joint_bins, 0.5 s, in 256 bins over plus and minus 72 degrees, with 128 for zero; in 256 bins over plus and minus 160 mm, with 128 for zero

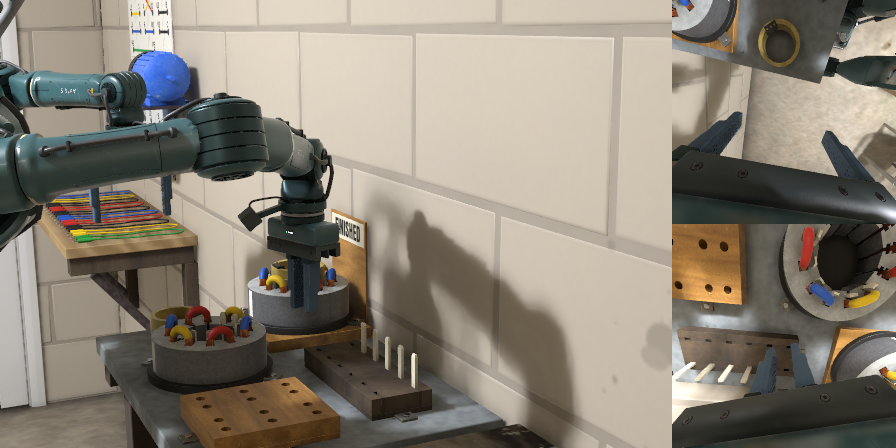R joints 100 25 -109 84 101 -77 37, 514 -112 963, -1 0 -100, -32 95 0, 20. L joints 118 69 -108 128 -78 90 -32, 348 268 1047, 2 1 -100, -100 0 -2, 110. Torso joints 417. Base. Camera -1 -1438 1367, 39 90 -20, 92 -40 -2

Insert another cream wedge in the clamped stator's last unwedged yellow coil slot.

118 113 132 78 130 123 124 46 128 128 128 128 128 128 128 255 128 128 128 128
